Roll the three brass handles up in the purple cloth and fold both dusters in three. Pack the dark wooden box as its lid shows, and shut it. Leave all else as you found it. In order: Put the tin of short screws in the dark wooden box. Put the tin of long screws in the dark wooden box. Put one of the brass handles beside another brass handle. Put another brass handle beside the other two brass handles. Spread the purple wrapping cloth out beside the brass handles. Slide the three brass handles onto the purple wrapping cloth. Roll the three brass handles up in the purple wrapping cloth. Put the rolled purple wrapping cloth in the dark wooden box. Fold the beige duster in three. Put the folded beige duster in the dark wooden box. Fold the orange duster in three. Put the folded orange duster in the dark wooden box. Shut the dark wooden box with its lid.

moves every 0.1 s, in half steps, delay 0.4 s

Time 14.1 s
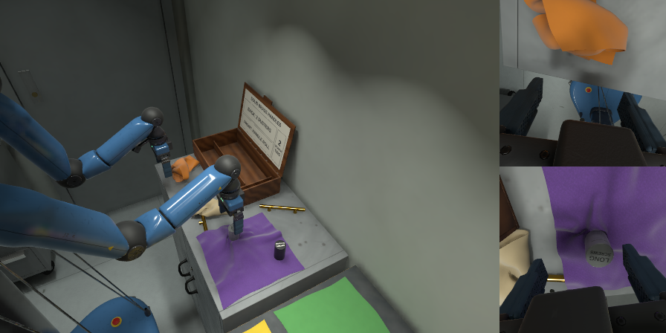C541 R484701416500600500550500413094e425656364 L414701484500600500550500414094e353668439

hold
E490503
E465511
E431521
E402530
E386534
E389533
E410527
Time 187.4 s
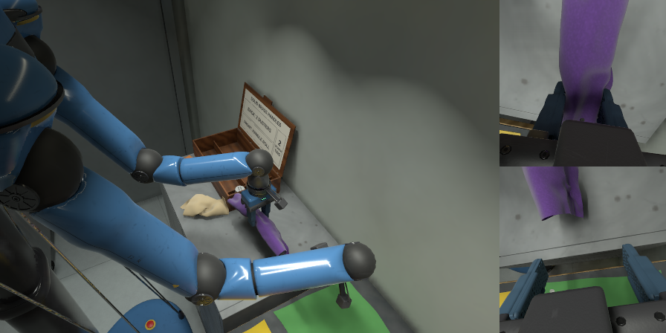C541 R539690369472583549588502547093e476644332 L506691409500600500584500554040e427641416

hold
hold
hold
hold
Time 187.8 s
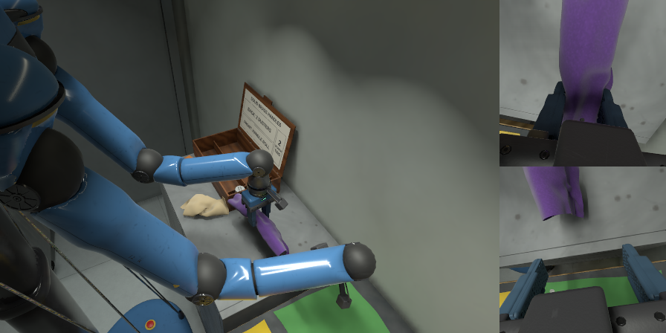C541 R539690369472583549588502547093e476644332 L506691409501600500584500554040e427641416

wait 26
L499488504500510500500
L497482510500520500500
L499480512502524499500
L498480514502524499500
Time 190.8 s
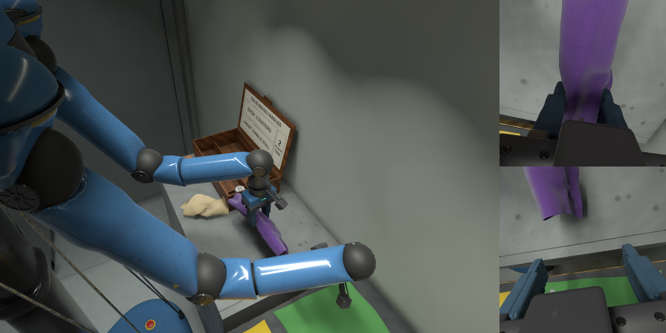C541 R539690369472583549588502547093e476644332 L506691409501600500584500554040e427641416

L498480514502524501500
L496482513500524500500
L496482513501524498500
L496484515502524499500
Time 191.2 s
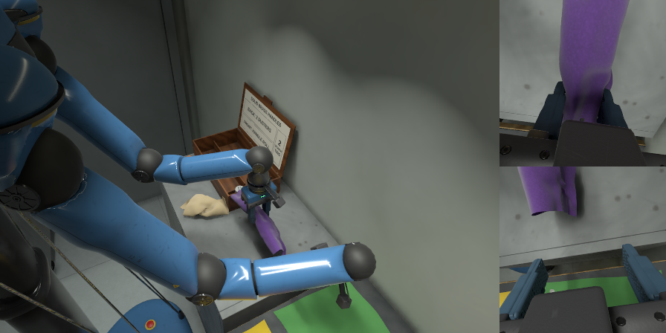C541 R539690369472583549588502547093e476644332 L506688411501600501591499541040e427641417

L496486515502524499500
L496486515502522499500
L495488517500522500500
L495490517500524500500
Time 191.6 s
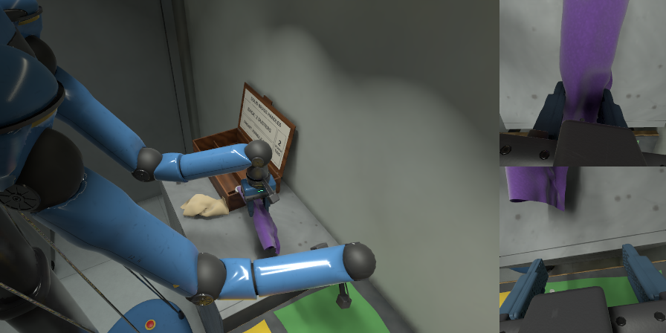C541 R539690369471583549588502547093e476644332 L506686415502600501597498523040e426641418

L495490517502526501500
L493492517502526501500
L493492517502526501500
L492492519502528501500
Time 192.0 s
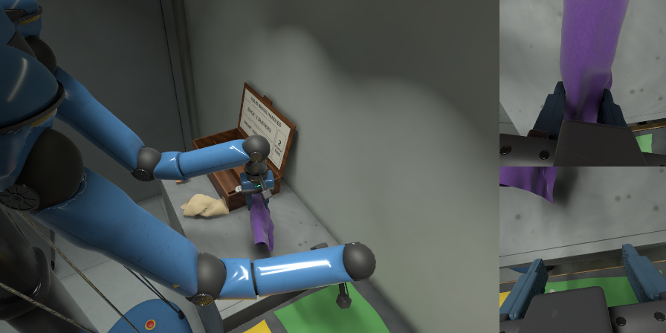C541 R539690369472583549588502547093e476644332 L505684418503600501600497506040e425642420

L492492521502528499500
L492492521501526498500
L489492522500526500500
L489492522502528501500
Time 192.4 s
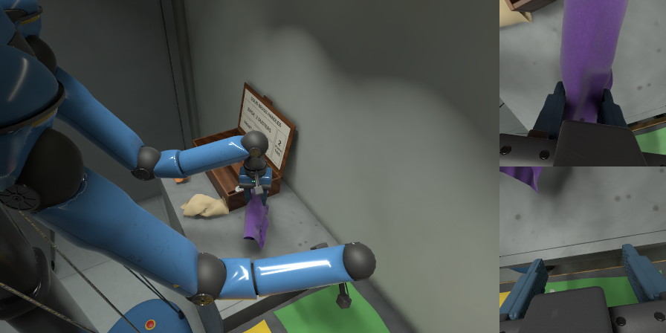C541 R539690369472583549588502547093e476644332 L504683422503600502599498485040e424642421

L489494522502528501500
L489494524502526501500
L489494524502526501500
L489492524502526501500
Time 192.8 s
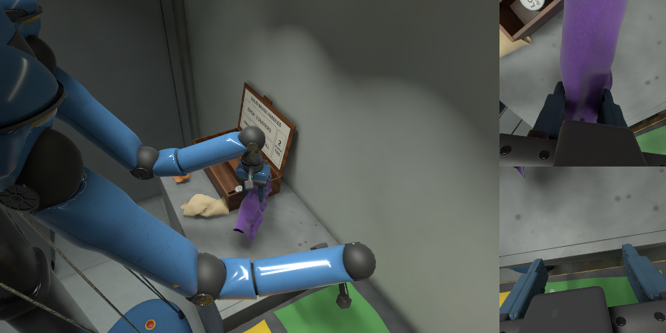C541 R539690369472583549588502547093e476644332 L502683427504600501593497464040e423643423

L489492524502526501500
L489494524502528501500
L488494526502528501500
L488494526502526501500
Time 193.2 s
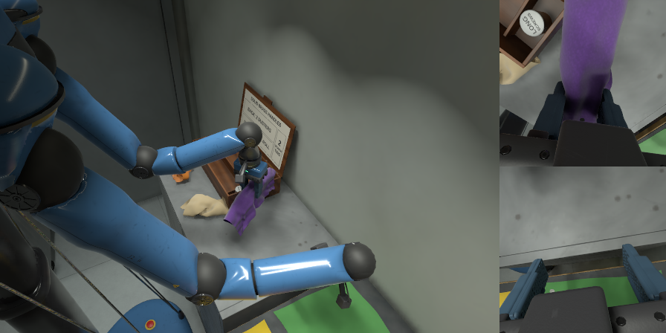C541 R539690369472583549588502547093e476644332 L500683433503600502584498446040e421644425

L488494526502526501500
L488494526502528501500
L488494526500528500500
L489494524500526500500
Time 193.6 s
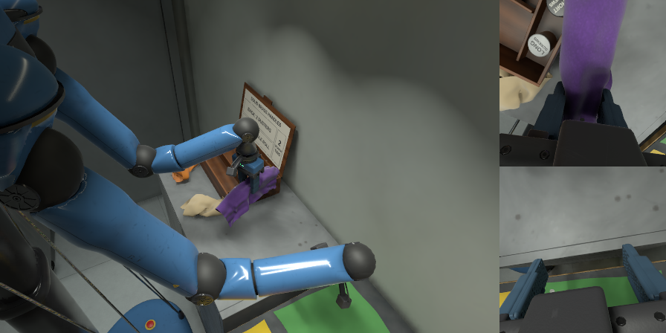C541 R539690369472583549588502547093e476644332 L498682438503600502571499429040e420645427

L488494526502526501500
L489494524502526501500
L488494526502526501500
L488496526502526501500
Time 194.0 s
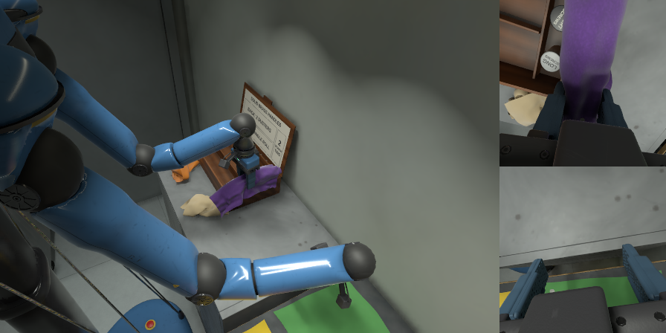C541 R539690369472583549588502547093e476644332 L496682444504600502554499416040e418646429

L488496526502524501500
L488494526500524500500
L488494526500526500500
L488494528502526501500
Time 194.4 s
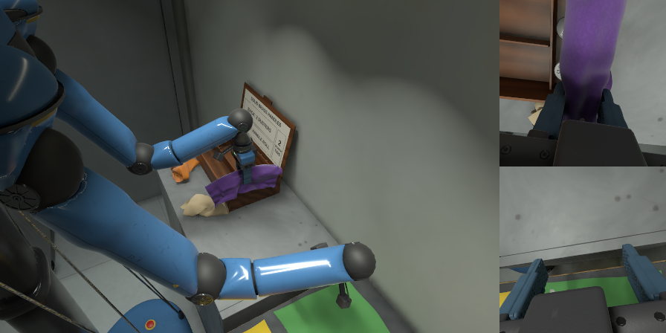C541 R539690369472583549588502547093e476644332 L494682451504600502533501406040e417646431

L488494528502526501500
L488494528502526501500
L488494528502524501500
L488494528502524501500
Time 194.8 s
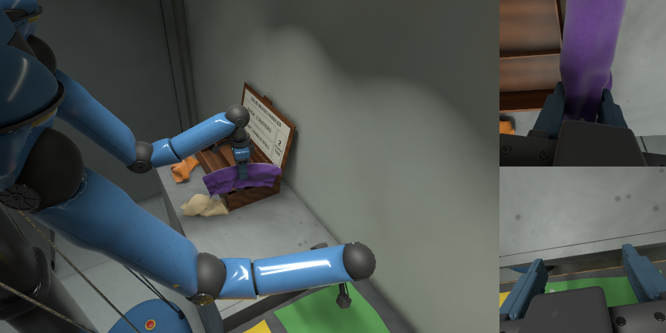C541 R539690369472583549588502547093e476644332 L492682456504600501517501401040e416646434

L488494528502526501500
L488494528500526500500
L487494530500526500500
L489494530502526501500
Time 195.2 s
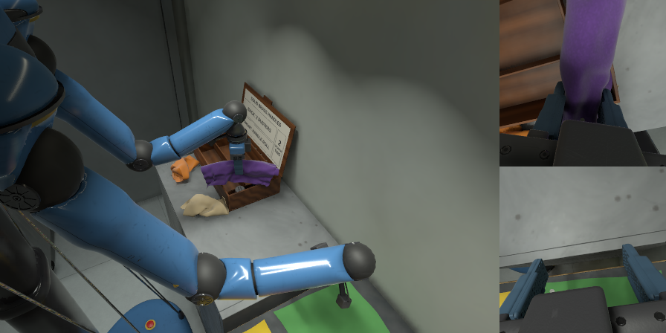C541 R539690369472583549588502547093e476644332 L489682463503600502497502400040e415647436

L489494530502526501500
L489494530502526501500
L489494530502524501500
L489494530502524501500
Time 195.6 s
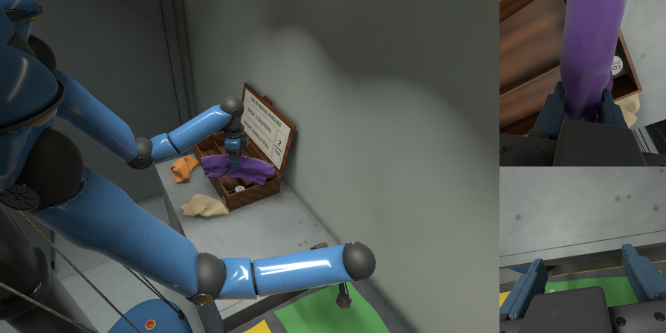C541 R539690369472583549588502547093e476644332 L487682469503600501477502403040e414646439

L489494532502526501500
L490494533502526501500
L492496533500526500500
L494496536500526500500
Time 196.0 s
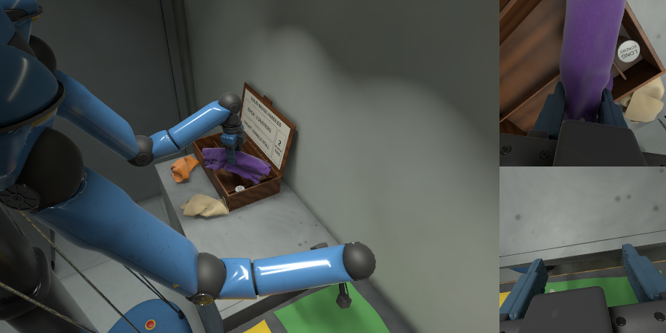C541 R539690369472583549588502547093e476644332 L484682477503600502456503410040e414646441

L495496538500526500500
L499498539501526502500
L503500540501526502500
L502500542500526500500
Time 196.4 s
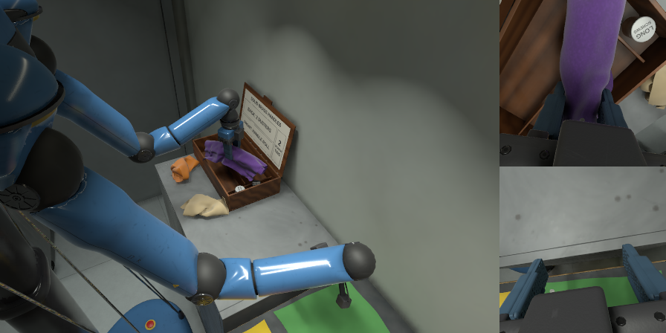C541 R539690369472583549588502547093e476644332 L483683484503600501441502420040e415644445

L504500545500526500500
L504500545502526501500
L505500545502526501500
L506500543499524502500
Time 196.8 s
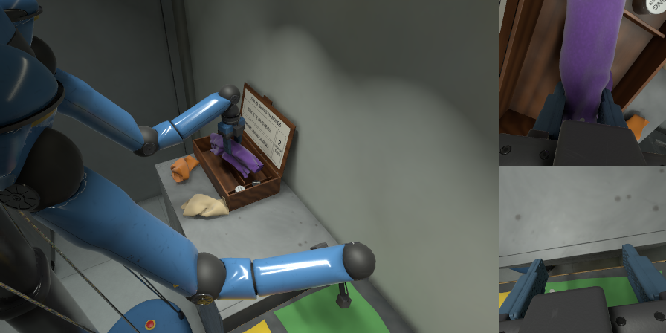C541 R539690369472583549588502547093e476644332 L483684494502600500424501435040e417641450

L503496526500516500500
L500494506
hold
hold
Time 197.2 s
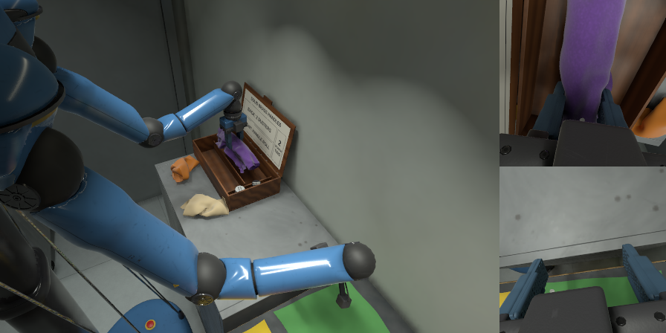C541 R539690369472583549588502547093e476644332 L485685505500600500412500452040e421636457

hold
hold
hold
hold
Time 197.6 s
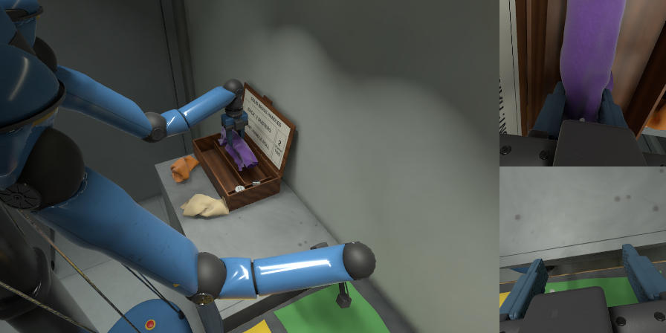C541 R539690369472583549588502547093e476644333 L485686506501600500411501454040e421635457

hold
hold
hold
hold
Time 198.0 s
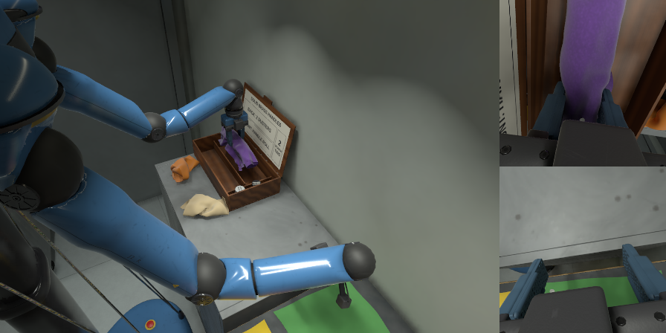C541 R539690369472583549588502547093e476644332 L485686506501600500411501454040e421635457

hold
hold
hold
hold
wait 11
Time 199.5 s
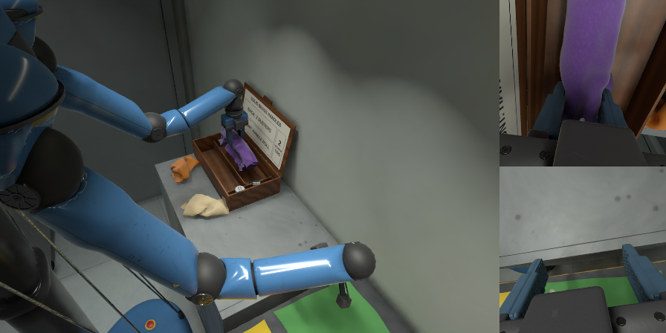C541 R539690369472583549588502547093e476644332 L485686506501600500411501454040e421635457

hold
hold
hold
hold
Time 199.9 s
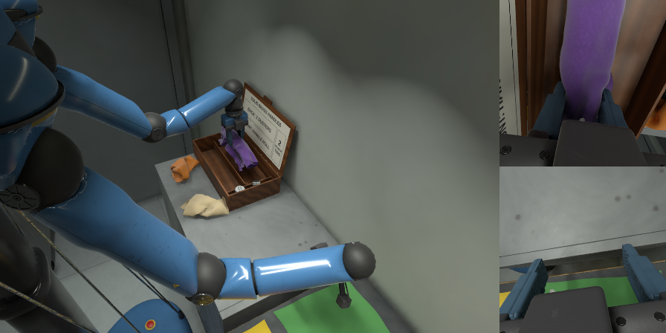C541 R539690369472583549588502547093e476644332 L485686506501600500411501454040e421635457

hold
hold
hold
hold
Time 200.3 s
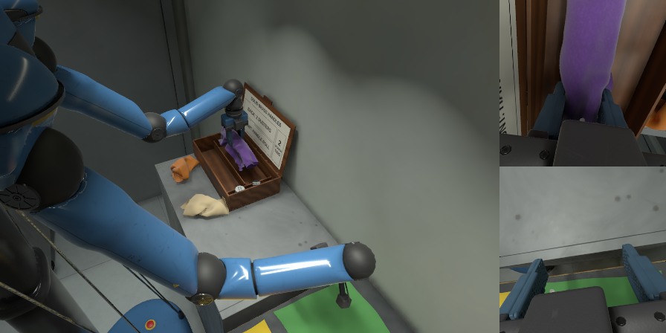C541 R539690369472583549588502547093e476644332 L485686506501600500411501454040e421635457

hold
hold
hold
hold
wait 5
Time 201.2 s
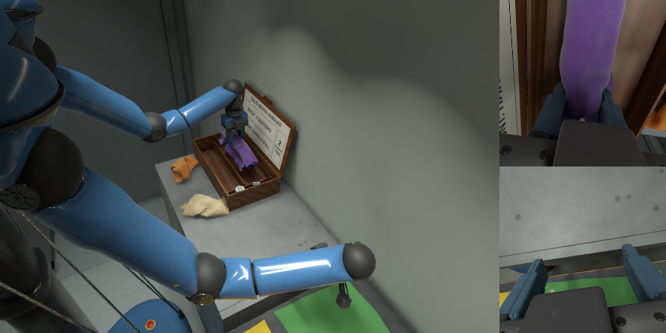C541 R539690369472583549588502547093e476644332 L485686506501600500411501454040e421635457

L508510509
L518526516
L516530515
L512530510
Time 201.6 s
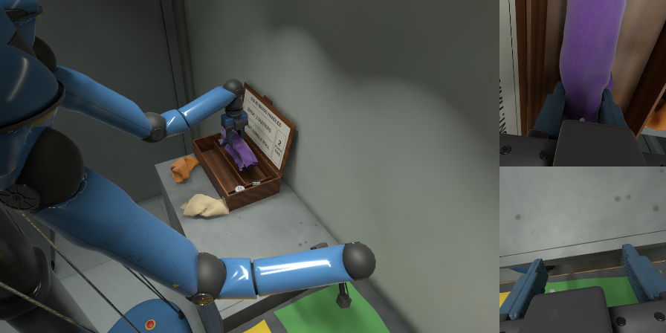C541 R539690369472583549588502547093e476644332 L485686506501600500411501454040e421635457

L505532504
L501530498
L495524496
L493518496
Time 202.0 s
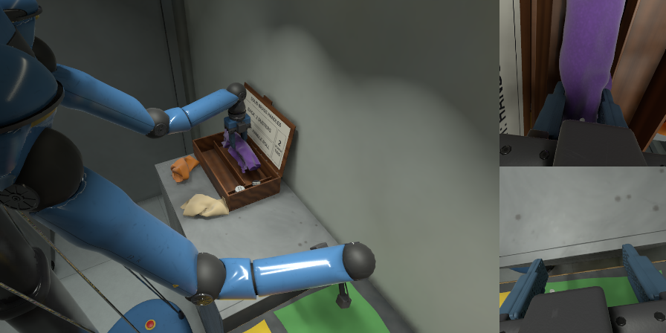C541 R539690369472583549588502547093e476644332 L488692509501600500411501454040e424632460

L490512493
L484504489
L475500484
L470500483
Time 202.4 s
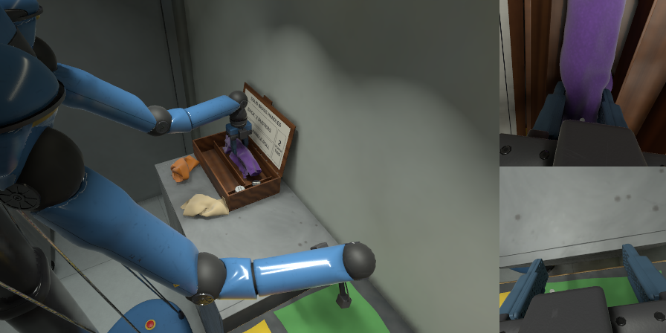C541 R539690369472583549588502547093e476644333 L488700509501600500411501454040e424632460

L468498480
L466496480
L468496480
L472496481
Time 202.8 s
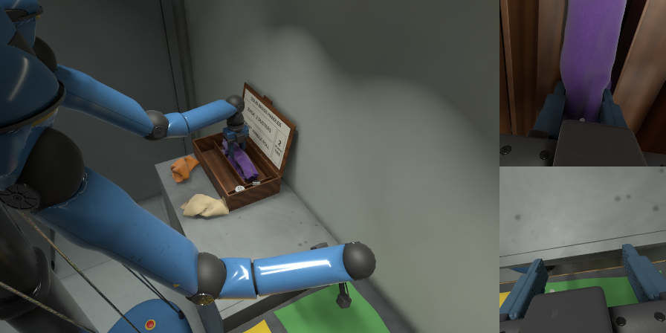C541 R539690369471583549588503547093e476644332 L483702506501600500411501454040e420637456

L472496483
L472498483
L473498484
L475498484
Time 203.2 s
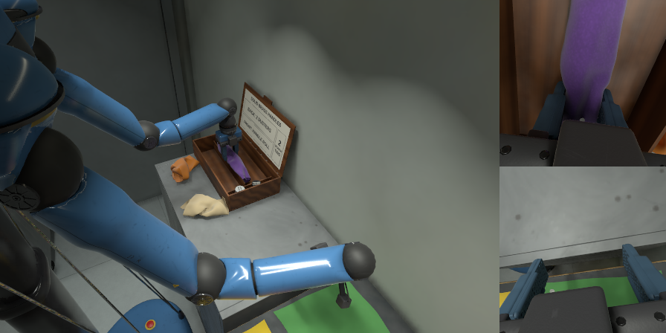C541 R539690369472583549588502547093e476644332 L477703502501600500411501454040e413643452

L479506487
L482514491
L488518492
L492524493
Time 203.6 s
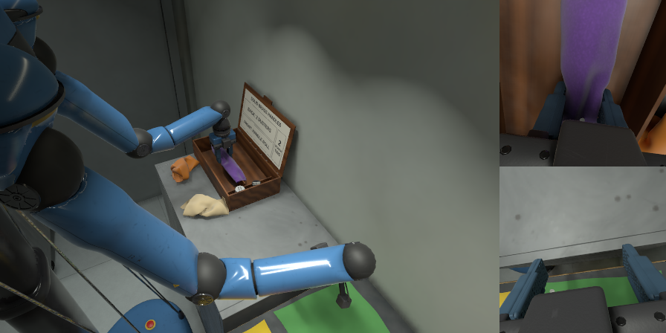C541 R539690369472583549588502547093e476644332 L471703499501600500411501454040e408647448

L493532496
L495532496
L497516497
L499500498
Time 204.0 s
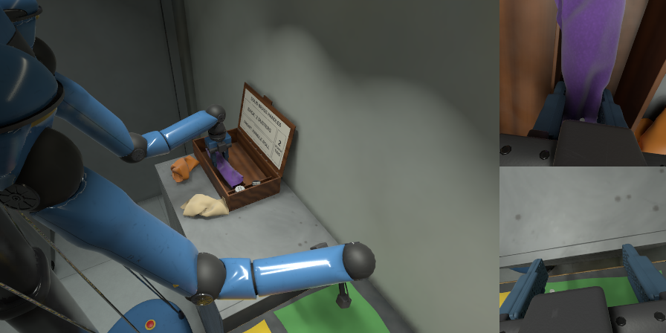C541 R539690369472583549588502547093e476644332 L468708497501600500411501454040e405648446

L498494499500500500500
hold
hold
L501494498
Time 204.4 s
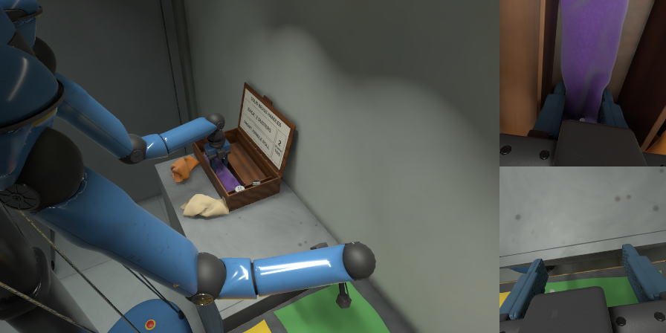C541 R539690369472583549588502547093e476644332 L467714496501600500411501454040e405649446

hold
hold
hold
hold
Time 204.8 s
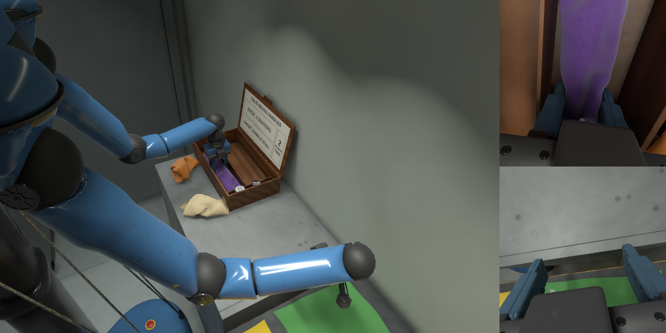C541 R539690369472583549588502547093e476644332 L467714496501600500411500454040e405649446

hold
hold
hold
hold
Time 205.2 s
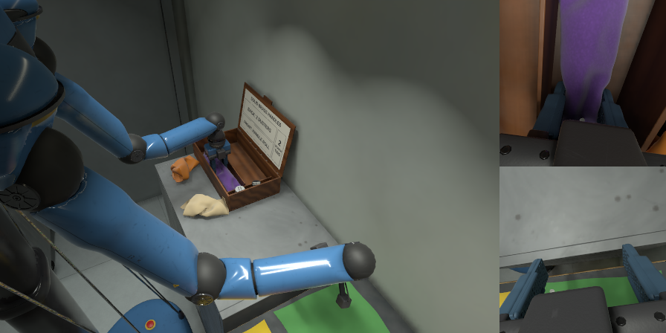C541 R539690369472583549588502547093e476644332 L467714496501600500411500454040e405648446

hold
hold
hold
hold
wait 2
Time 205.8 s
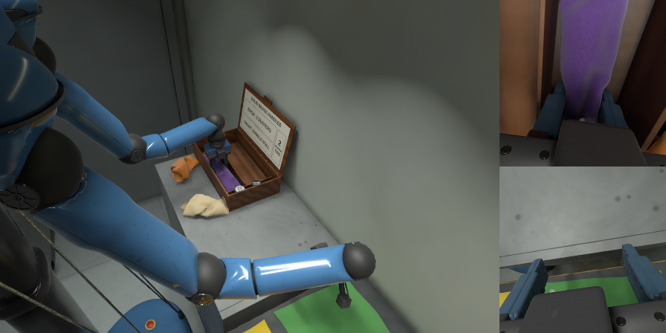C541 R539690369472583549588502547093e476644332 L467714496501600500411500454040e405648446

hold
hold
hold
hold
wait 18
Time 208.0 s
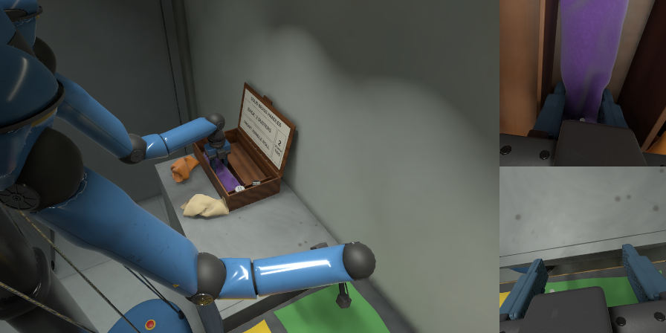C541 R539690369472583549588502547093e476644332 L467714496501600500411500454040e405648446

L500496500
L500500500
L498504499
L498504499
L499506498
L499510498
L500496500500500500500
L498494499
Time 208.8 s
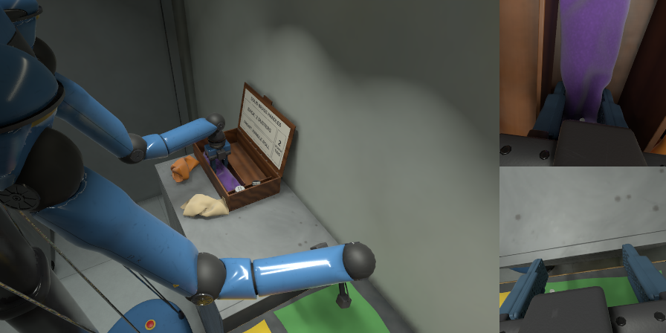C541 R539690369472583549588502547093e476644332 L467715497501600500411501454040e405648446

hold
L498496499
hold
hold
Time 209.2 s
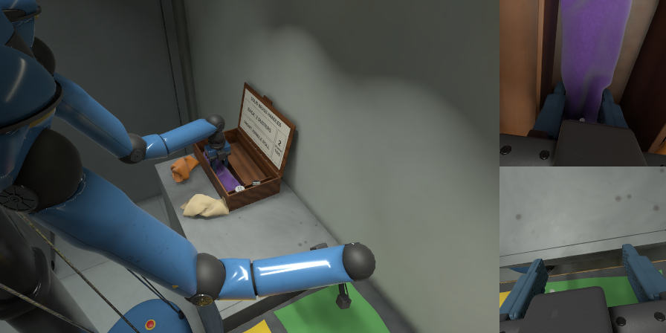C541 R538690369472583549588502547093e476644332 L467715496501600500411501454040e405648446

hold
hold
L498496499499500502500
L498500499499500502514
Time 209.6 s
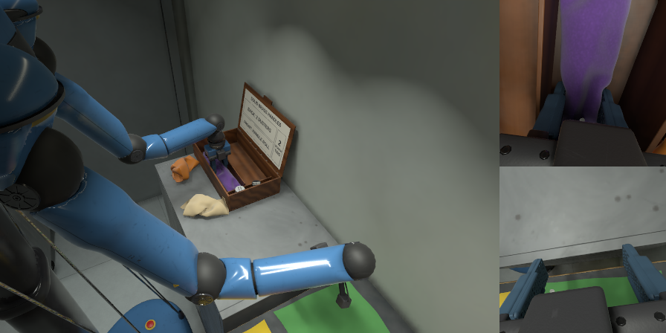C541 R538690369472583549588502547093e476644333 L467715496501600500411501454040e405649446

L499500498500500500513
hold
hold
hold
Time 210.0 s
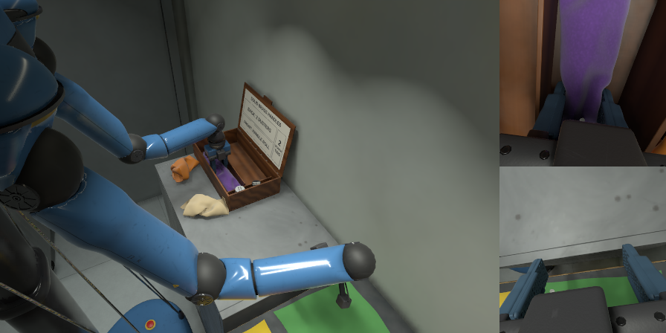C541 R539690369472583549588502547093e476644332 L467715497501600500411501454040e405648446

L502492501
L500480500
L500466500
L500454500
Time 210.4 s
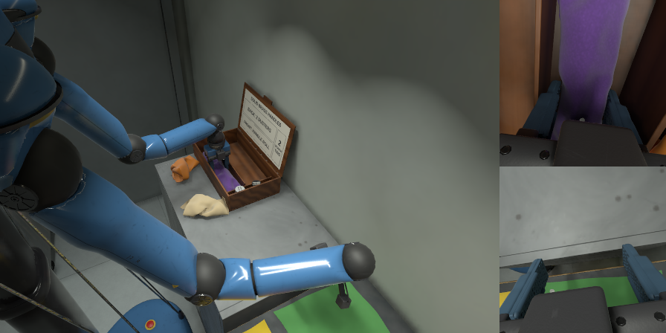C541 R538689369472583549588502547093e476644332 L467715496501600500411501454053e405648446

L498448499
L496448501500500500520
L491450504501500498500
L484450506503500497540
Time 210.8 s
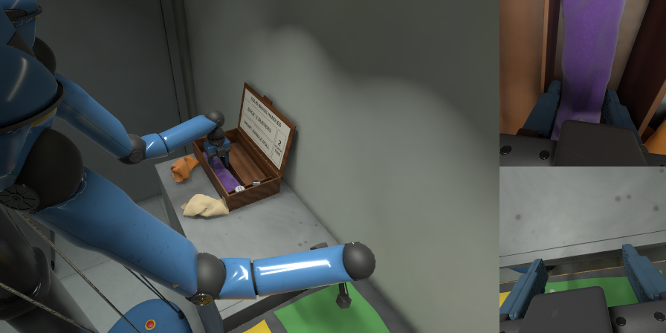C541 R538690369472583549588502547093e476644332 L467708496501600500411501454053e405649446

L472446509504500495500
L468448511
L477468506501500498500
hold
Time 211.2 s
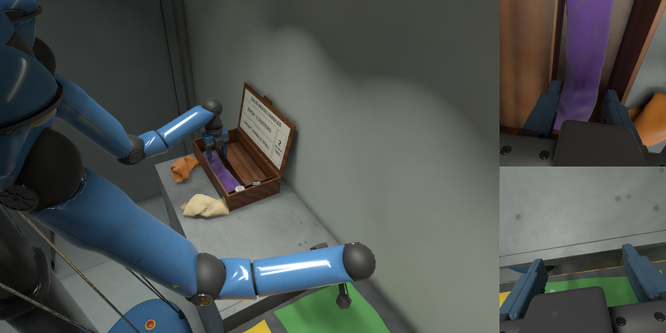C541 R539690369472583549588502547093e476644332 L464695497503600502411504454055e403649445

hold
hold
hold
hold
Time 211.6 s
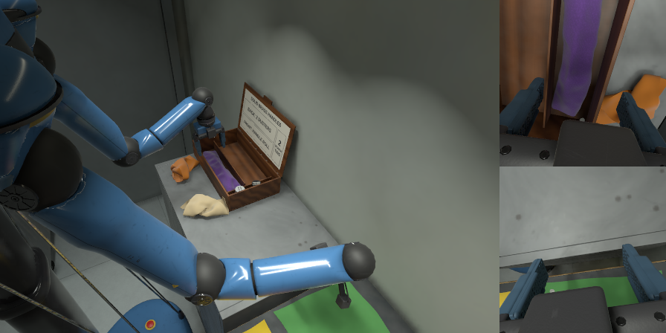C541 R538689369472583549588502547093e476644332 L460689498505600502411505454093e400650445

hold
R469496520495500496500 L491498483
R441494543490500491500 L483498466
R428494552488502490500 L480498461499500498500
R431494551488502490500 L480498461
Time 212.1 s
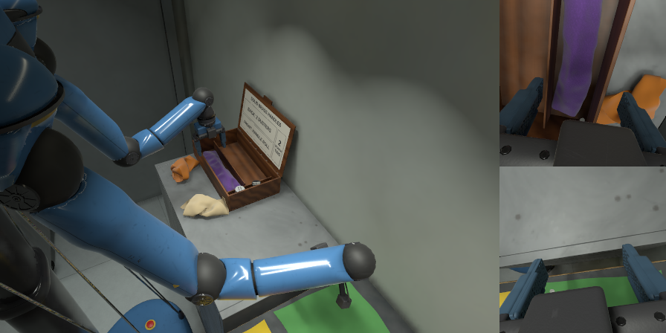C541 R539690369472583549588502547093e476644332 L461689498505600502411505454093e400650445

R433496549488500490500 L482498461498500499500
R436498548488500490500 L484498462
R436498548488502490500 L488500461498500499500
R437498546488502490500 L488500461
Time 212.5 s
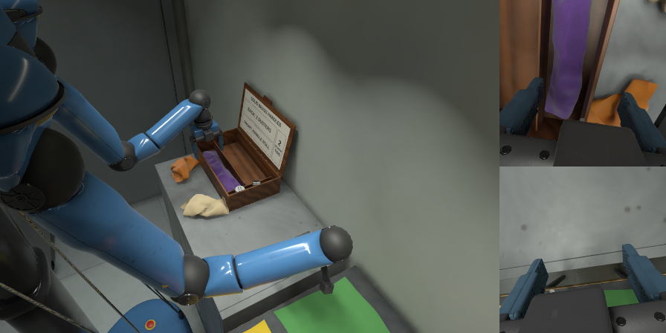C541 R527689378477588542589501546093e461651336 L458689491506600502412506454093e395653439

R438500547490500491500 L487500465498500499500
R438500547490500493500 L487500465
R438500547492500493500 L488500463498500499500
R438502547493500494500 L489500466
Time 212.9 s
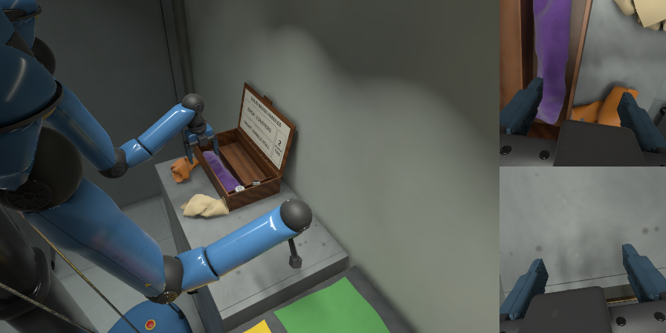C541 R512688389485593534589498545093e449655338 L454689483506600501412506454093e391655434

R440502547495500496500 L491500466499500498500
R440502547495500496500 L493502467
R440504547495500494500 L493502467
R441504545495500494500 L493502467499500498500
